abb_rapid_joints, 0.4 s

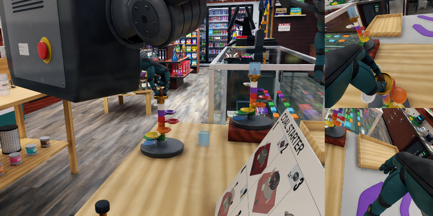R joints 18 138 -27 136 100 -25 35, 404 -399 339, 0 0 -100, 100 0 0, 96, tips 15 -12 123, 21 106 124, 4 106 125, -13 107 122. L joints 108 72 -123 131 83 -31 36, 417 148 229, -19 -35 -92, -87 50 -1, 4, tips 16 -33 124, 16 -60 125, 7 -46 62, -10 -43 56. Torso joints 422. Base. Camera -326 -595 437, 69 68 -25, 70 -71 -2
T_ROB_R: MoveAbsJ [17.6,137.7,-27.4,135.5,99.7,-24.6,35.4], vmax, fine, tool0;
T_ROB_R: g_MoveTo 96.0;
T_ROB_R: Set_thumb [14.9,-12.0,123.1];
T_ROB_R: Set_index [21.1,105.6,124.2];
T_ROB_R: Set_middle [3.9,106.3,125.3];
T_ROB_R: Set_ring [-12.5,106.7,121.6];
T_ROB_L: MoveAbsJ [107.9,72.1,-122.7,130.5,83.3,-31.3,36.0], vmax, fine, tool0;
T_ROB_L: g_MoveTo 4.5;
T_ROB_L: Set_thumb [15.8,-33.3,123.6];
T_ROB_L: Set_index [16.4,-60.1,124.6];
T_ROB_L: Set_middle [6.6,-45.5,62.4];
T_ROB_L: Set_ring [-10.0,-43.3,55.7];
Set_torso [421.8];
Set_base [0.0,0.0,0.0];

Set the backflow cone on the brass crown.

T_ROB_R: MoveAbsJ [17.9,137.5,-27.4,135.5,99.8,-25.0,35.3], vmax, fine, tool0;
T_ROB_L: MoveAbsJ [105.6,72.6,-120.5,130.7,82.7,-32.0,36.0], vmax, fine, tool0;
T_ROB_L: g_MoveTo 0.0;
T_ROB_L: Set_thumb [17.2,-43.3,120.6];
T_ROB_L: Set_index [17.6,-51.2,121.6];
T_ROB_L: Set_middle [6.5,-45.5,62.3];
